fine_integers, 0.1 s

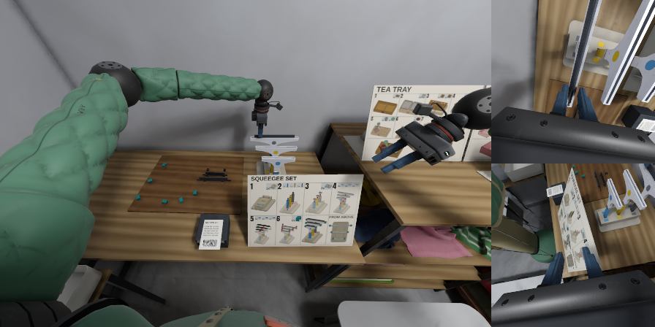R 532 -350 376, -5 62 -79, 100 9 0, 36. L 864 8 243, -1 0 -100, -100 -9 1, 19. Base. Camera 146 4 699, 73 8 -68, 11 -99 0
53190,-34963,37558,-17482,-19050,-6033,3570,86409,811,24290,23127,-21159,-49,1876,0,0,0

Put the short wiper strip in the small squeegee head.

53192,-34977,37552,-17491,-19060,-6018,3570,85843,2409,26934,23127,-21159,-52,1876,7,2,1
